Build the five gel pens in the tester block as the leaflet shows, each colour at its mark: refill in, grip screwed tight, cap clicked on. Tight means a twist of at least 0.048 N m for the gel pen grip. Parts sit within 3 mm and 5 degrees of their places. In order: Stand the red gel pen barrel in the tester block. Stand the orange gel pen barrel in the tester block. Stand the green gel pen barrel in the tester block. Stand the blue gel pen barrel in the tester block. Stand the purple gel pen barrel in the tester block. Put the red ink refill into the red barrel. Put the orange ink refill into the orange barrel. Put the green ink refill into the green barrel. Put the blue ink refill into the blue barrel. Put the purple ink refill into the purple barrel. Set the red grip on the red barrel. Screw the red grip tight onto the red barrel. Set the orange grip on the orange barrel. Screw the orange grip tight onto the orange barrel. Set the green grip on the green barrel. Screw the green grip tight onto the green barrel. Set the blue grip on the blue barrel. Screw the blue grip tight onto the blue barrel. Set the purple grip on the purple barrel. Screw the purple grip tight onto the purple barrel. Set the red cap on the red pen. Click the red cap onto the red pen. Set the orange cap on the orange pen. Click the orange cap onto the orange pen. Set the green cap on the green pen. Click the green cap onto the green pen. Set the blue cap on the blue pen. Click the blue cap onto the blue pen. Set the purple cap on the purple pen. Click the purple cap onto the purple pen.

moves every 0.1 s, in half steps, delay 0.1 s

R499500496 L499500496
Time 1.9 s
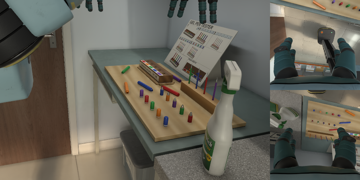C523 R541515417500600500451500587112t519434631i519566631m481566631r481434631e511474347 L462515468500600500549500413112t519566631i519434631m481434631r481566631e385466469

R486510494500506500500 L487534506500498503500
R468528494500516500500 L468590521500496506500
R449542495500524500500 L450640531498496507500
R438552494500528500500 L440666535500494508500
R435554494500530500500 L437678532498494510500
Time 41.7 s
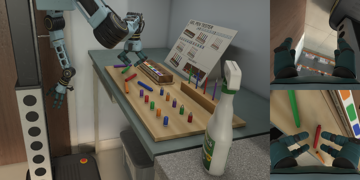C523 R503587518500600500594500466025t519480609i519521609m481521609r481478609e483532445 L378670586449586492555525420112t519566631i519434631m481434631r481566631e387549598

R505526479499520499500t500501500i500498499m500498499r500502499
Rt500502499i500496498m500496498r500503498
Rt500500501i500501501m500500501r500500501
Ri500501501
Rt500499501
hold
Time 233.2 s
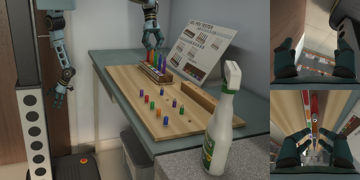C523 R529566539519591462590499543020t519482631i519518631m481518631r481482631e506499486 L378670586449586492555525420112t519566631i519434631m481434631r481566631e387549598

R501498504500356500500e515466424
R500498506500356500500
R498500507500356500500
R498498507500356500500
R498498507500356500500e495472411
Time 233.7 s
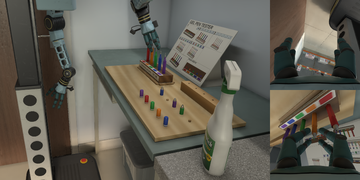C523 R531566541542591496510500599020t519482631i519518631m481518631r481482631e509493470 L377670586449586492555525420112t519566631i519434631m481434631r481566631e387549598

R497498508500356500500
R495498510500358500500
R495498510503370500500
R497496508503394500500
R497496506503428500500t500506500i500495500m500495500r500505500e498488489
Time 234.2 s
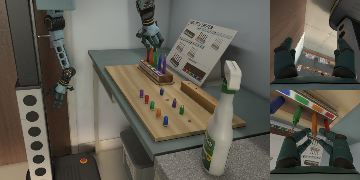C523 R529566544526591532422500562020t519482631i519518631m481518631r481482631e508488455 L378670586449586492555525420112t519566631i519434631m481434631r481566631e387549598

R500496503501464499500
Rt500506500i500495500m500495500r500505500
Rt500501500i500499500m500495500r500505500
Rm500495500r500505500
Ri500500499m500495500r500505500
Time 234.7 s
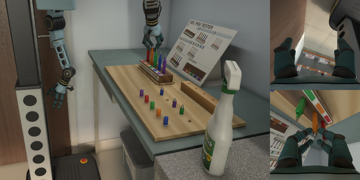C523 R529566545515591540406500535012t519487632i519515632m481512631r481487631e507487453 L378670586449586492555525420112t519566631i519434631m481434631r481566631e388549598

Rm500495500r500505500
Rm500495500r500505500
Rt500504498i500495498m500497498r500503498
R497500500500506500500t500507497i500489497m500493496r500507496
R499500496500528500500t500510496i500484494m500488493r500513493
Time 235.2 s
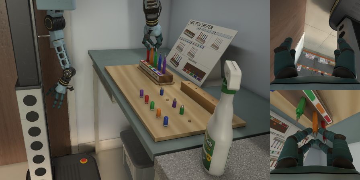C523 R529566545515591540407500536013t519487631i519515631m481507631r481493631e507487453 L378670586449586492555525420112t519566631i519434631m481434631r481566631e388549598

R500500494500556500500t500511496i500483494m500486493r500514493
R503500492500592500500
R505498490500622500500r500513493
R505498490501642499500i500484493e511520569
R503498489501652499500
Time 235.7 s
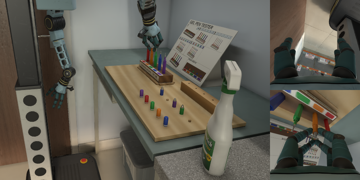C523 R530566543530591529430500572009t519489631i519513631m481505630r481494630e508488456 L378670586449586492555525420112t519566631i519434631m481434631r481566631e387549598

R502498487500654497500
R499498487500656497500
R494498487499656499500e495530599
R491498487499656499500
R486498488499654499500
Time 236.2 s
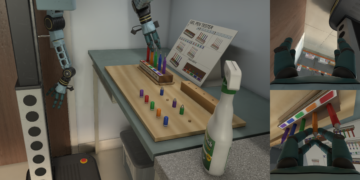C523 R532566540540591488529499596009t519489631i519513631m481505630r481494630e509494473 L378670586449586492555525420112t519566631i519434631m481434631r481566631e387549598

R486498491499652499500
R485498492497640500500
R485500495499622501500e483522547
R488500495500598500500
R490498498500574500500t500508497i500488495m500490495r500510495
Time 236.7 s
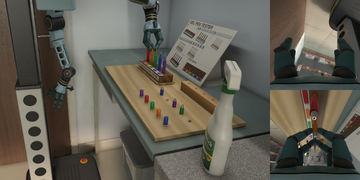C523 R528566537507591458598501517009t518488631i519513631m481505630r481494630e505501488 L377670586449586492555525420112t519566631i519434631m481434631r481566631e387549598

R493498498499546499500t500503499i500496499m500497499r500503499
Rt500499500i500501500m500501500r500499500
Rt500497500i500504500m500503500r500497500
Rt500495500i500505500m500505500r500495500
Rt501494499i500506500m500509500r500491500
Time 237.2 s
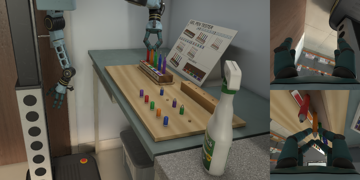C523 R527566537496590457600500491013t518486631i519515631m481507630r481492630e504502490 L378670586449586492555525420112t519566631i519434631m481434631r481566631e387549598

Rt501497500i500502500m500509501r500491501
hold
R499500499500496500500t500501500
R500500497500476500500m500502500
R503500497500452500500
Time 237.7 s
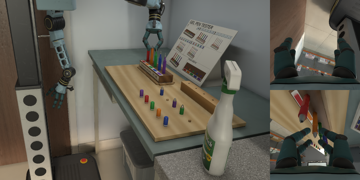C523 R527566537496590457600500491021t519482631i519519631m481517631r481483631e504502490 L378670586449586492555525420112t519566631i519434631m481434631r481566631e387549598

R506498500501420499500
R507498502503396500500e514478468
R507498502500378500500
R507498502500376500500
R504500502499392501500
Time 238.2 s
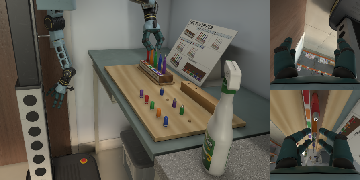C523 R529566538519591463589499545020t519482631i519519631m481518631r481483631e506499485 L377670586449586492555525420112t519566631i519434631m481434631r481566631e387549598

R504500502499416501500
R501500501499448501500
R500498500
hold
hold
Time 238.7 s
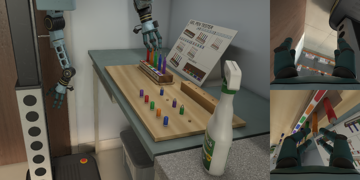C523 R531566539536591478552500585020t519482631i519519631m481518631r481483631e508496478 L378670586449586492555525420112t519566631i519434631m481434631r481566631e387549598

hold
hold
Rt500505500i500495500m500495500r500505500
hold
Ri500495500r500506500
Rt500505500i500495500m500495500r500506500
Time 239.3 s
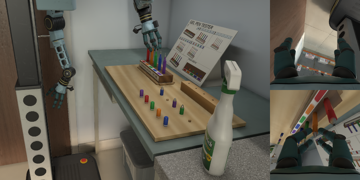C523 R531566539536591478552500586013t519486631i519515631m481514631r481487631e508496477 L378670586449586492555525420112t519566631i519434631m481434631r481566631e387549598

Rt500499500i500500499m500495500r500505500
Rt500499500r500506500
R499500499m500495500r500506500
Rm500495500
Ri500501501m500495500
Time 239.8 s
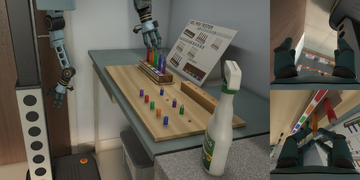C523 R531566539536591478552500586014t519485631i519515631m481508631r481494632e508496477 L378670586449586492555525420112t519566631i519434631m481434631r481566631e387549598

Rt500506498i500493498m500493497r500508496
Rt500512495i500484494m500485492r500517491
Rt500516493i500477490m500478487r500524486
R499498499501504499500
R497498497501520499500i500479490m500480488r500522487
R496498496500544500500t500509496i500486494m500486492r500516491e496504525
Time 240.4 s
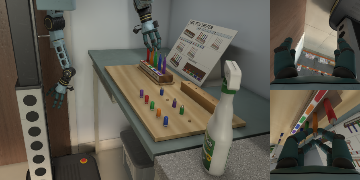C523 R531566539536591478552500585008t519488630i519513630m481506631r481496631e508496478 L378670586449586492555525420112t519566631i519434631m481434631r481566631e387549598

R495498494500574500500t500505499i500492497m500491496r500510495
R492498494500596500500
R490500495500596500500t500506498
R489500494500586500500t500507497
R490500495500570500500
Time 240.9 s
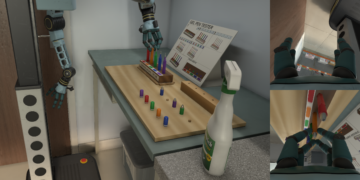C523 R530566538521591464586500551009t518487631i519512630m481507631r481495631e506499484 L378670586449586492555525420112t519566631i519434631m481434631r481566631e387549598

R493500495499554499500
R494498497499534499500
hold
Rt500508497i500491496m500489494r500512494
Ri500489496m500488494r500513494
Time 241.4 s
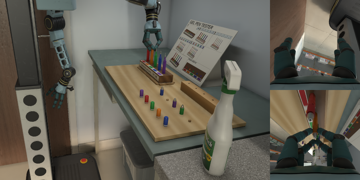C523 R528566538508590458598500518009t518488631i519513630m481507631r481495631e505501488 L377670586449586492555525420112t519566631i519434631m481434631r481566631e387549598

Rt500509496i500487495m500486493r500515492
Rt500507497i500490496m500488494r500513493
Rt500505498i500493497m500491496r500510495
Rt500504499i500495498m500493497r500508496
Rt500501500i500498500m500497499r500503499
Rt500499500i500501500m500501500r500499500
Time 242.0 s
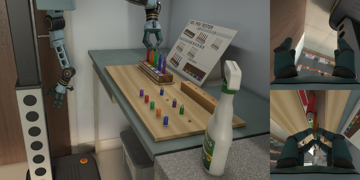C523 R528566538507590458598500517008t518488630i519512630m481507631r481495631e505502488 L377670586449586492555525420112t519566631i519434631m481434631r481566631e387549598

Rt500497500i500503500m500503500r500497500
Rt500495500i500505500m500505500r500495500
Rt500493500i500507500m500509500r500488500
Rt500496500i500504500
Rt500499500i500501501
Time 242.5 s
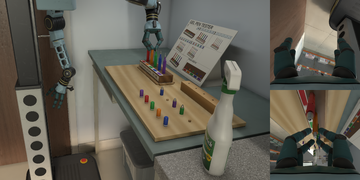C523 R528566538507590458598500517018t518483631i519517631m481512631r481490631e505502488 L378670586449586492555525420112t519566631i519434631m481434631r481566631e387549598

R499500499500498500500e501490501
R499500499500482500500e503490494
R501500499500460500500i500499500
R506498500503432500500
R506498500501414501500
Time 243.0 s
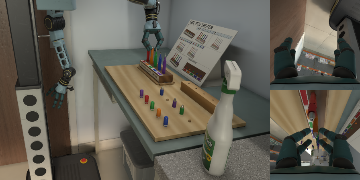C523 R528566538511590458597500526020t518482631i519518631m481518631r481482632e505500488 L378670586449586492555525420112t519566631i519434631m481434631r481566631e387549598

R504498502500416500500
R503498500500432500500
R503498500500458500500
R500500500500478500500
hold
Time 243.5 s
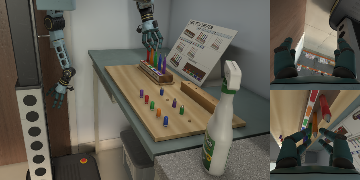C523 R530566539529591469572500569020t518482631i519518631m481518631r481482632e507498481 L377670586449586492555525420112t519566631i519434631m481434631r481566631e387549598

hold
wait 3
R499498496
hold
hold
hold
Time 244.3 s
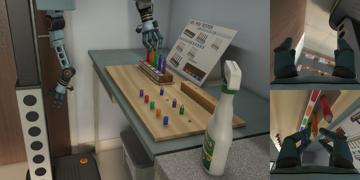C523 R530566538531591470569500572020t518482631i519518631m481518631r481482632e507498481 L378670586449586492555525420112t519566631i519434631m481434631r481566631e387549598

hold
Rt500504501i500495500m500494500r500506500
hold
Rt500505500i500495500r500506500
Rt500506500i500495500m500494500r500506500
Rt500502500i500499500m500494500r500506500
Rm500494500r500506500
